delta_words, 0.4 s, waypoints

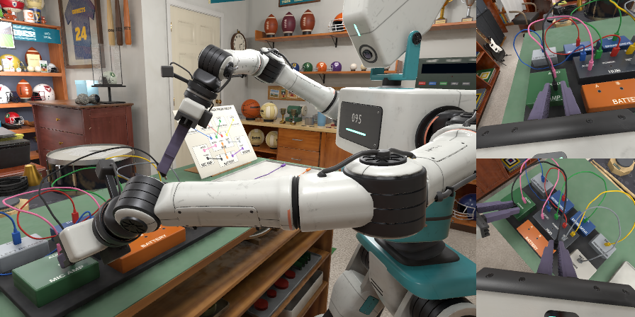R -167 190 708, -46 89 -3, -6 0 100, 10. L -295 311 524, -66 58 48, 59 0 81, 24. Base. Camera 380, 0 23 97, 100 -1 0

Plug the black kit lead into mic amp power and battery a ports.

R left 36 down 38 near 93 tipnear 1 tipleft 18 close 10 L right 72 up 93 near 36 tipnear 7 cw 7 tipright 7 B500500500
